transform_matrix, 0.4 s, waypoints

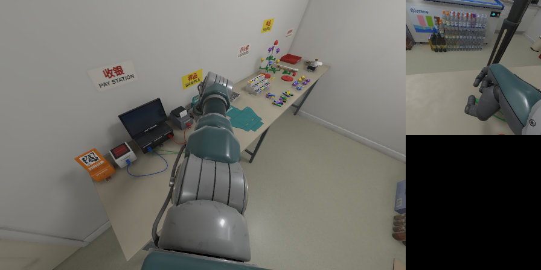R 30 -634 893, -44 -17 -88, -38 93 1, 12, tips 17 28 106, 18 65 107, 6 44 74, -10 40 66, -21 39 59. Base. Head -83 48. Camera 60 -87 1544, 8 -67 -74, -99 -12 0
matrix: -0.815 -0.376 -0.440 0.030 -0.336 0.927 -0.170 -0.634 0.472 0.009 -0.882 0.893; gripper: 0.012; thumb: 0.017 0.028 0.106; index: 0.018 0.065 0.107; middle: 0.006 0.044 0.074; ring: -0.010 0.040 0.066; little: -0.021 0.039 0.059
base: 0.000 0.000 0.000
head: -1.452 0.829

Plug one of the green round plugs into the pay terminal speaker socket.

matrix: -0.869 -0.306 -0.390 0.072 -0.278 0.952 -0.127 -0.645 0.410 -0.002 -0.912 0.862; thumb: 0.018 0.028 0.105; index: 0.017 0.066 0.108; ring: -0.010 0.039 0.066; little: -0.021 0.039 0.060
